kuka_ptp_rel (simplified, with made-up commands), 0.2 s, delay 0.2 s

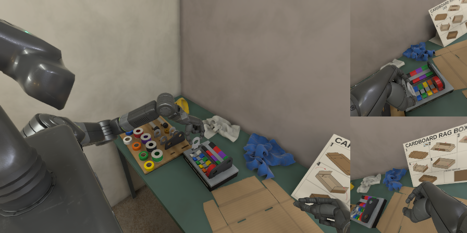R joints 30 45 -16 96 74 -68 49, 520 -236 210, -5 78 -62, 95 -14 -26, 3, tips 15 33 124, 16 60 125, 6 44 74, -10 40 66, -21 39 60. L joints 34 38 -28 112 45 -80 38, 484 173 181, -3 -25 -97, -99 12 0, 23, tips 15 -20 124, 15 -73 126, 7 -44 68, -10 -42 60, -22 -40 54. Torso joints 380. Base. Camera 71 -235 741, 48 64 -60, 79 -61 -3

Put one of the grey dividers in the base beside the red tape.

R: PTP_REL {A1 -0.05, A2 0.04, A3 0.03, A4 0.07, A5 0.02, A6 0.01, A7 0.02}
L: PTP_REL {A1 -1.06, A2 -2.59, A3 -2.32, A4 -2.63, A5 -3.15, A6 2.56, A7 0.05}
L: GRIP(8.9)
